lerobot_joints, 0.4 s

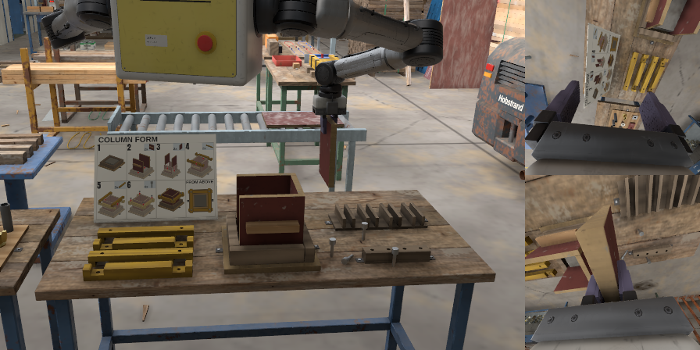R joints 68 56 -98 109 70 -72 40, 438 -288 356, -3 -2 -100, 30 -95 1, 18. L joints 65 48 -59 121 83 -101 -5, 450 199 570, 4 -13 -99, -95 -31 0, 94. Torso joints 642. Camera -1210 -423 826, 91 19 -36, 21 -98 2
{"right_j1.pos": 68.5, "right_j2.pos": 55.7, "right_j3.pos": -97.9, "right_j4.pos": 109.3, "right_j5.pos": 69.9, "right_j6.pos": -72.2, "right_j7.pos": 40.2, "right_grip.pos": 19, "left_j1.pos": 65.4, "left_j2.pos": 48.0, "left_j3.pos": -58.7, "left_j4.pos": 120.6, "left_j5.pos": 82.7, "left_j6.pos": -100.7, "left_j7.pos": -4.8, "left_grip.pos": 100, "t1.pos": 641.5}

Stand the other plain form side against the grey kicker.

{"right_j1.pos": 70.8, "right_j2.pos": 51.7, "right_j3.pos": -97.2, "right_j4.pos": 123.2, "right_j5.pos": 69.6, "right_j6.pos": -79.8, "right_j7.pos": 56.5, "right_grip.pos": 0, "left_j1.pos": 65.5, "left_j2.pos": 47.9, "left_j3.pos": -58.7, "left_j4.pos": 120.6, "left_j5.pos": 82.8, "left_j6.pos": -100.7, "left_j7.pos": -4.8, "left_grip.pos": 100, "t1.pos": 641.0}
